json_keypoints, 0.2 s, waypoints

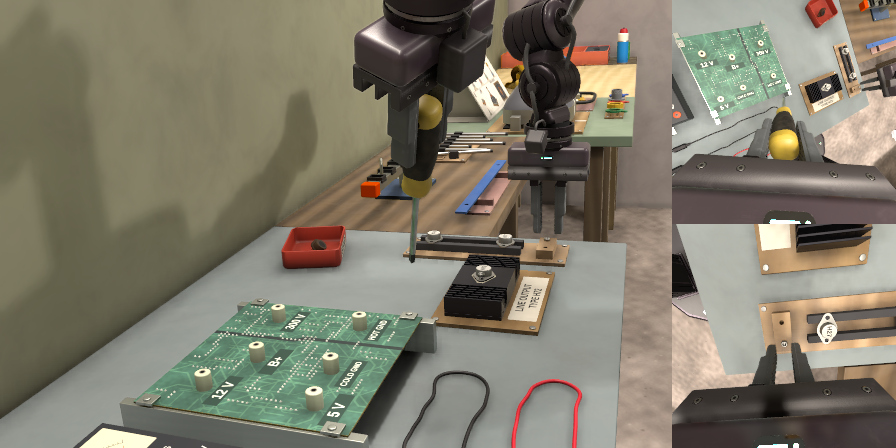R 348 -252 44, 0 0 -100, 98 -18 0, 19. L 485 218 274, 13 -48 -87, -58 -74 33, 30. Base. Camera 421 832 397, 21 -93 -30, -98 -20 -8
{"right": {"points": [347.9, -251.4, 164.2, 328.6, -248.2, 44.2, 366.9, -255.0, 44.2]}, "left": {"points": [469.4, 276.4, 378.3, 470.5, 199.5, 282.8, 499.6, 237.0, 266.2]}, "base": [0.0, 0.0, 0.000]}

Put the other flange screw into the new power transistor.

{"right": {"points": [348.2, -251.9, 153.5, 328.8, -248.7, 33.5, 367.6, -255.6, 33.5]}, "left": {"points": [469.5, 276.6, 378.3, 479.3, 210.7, 277.9, 491.1, 225.8, 271.2]}, "base": [0.1, 0.0, 0.000]}
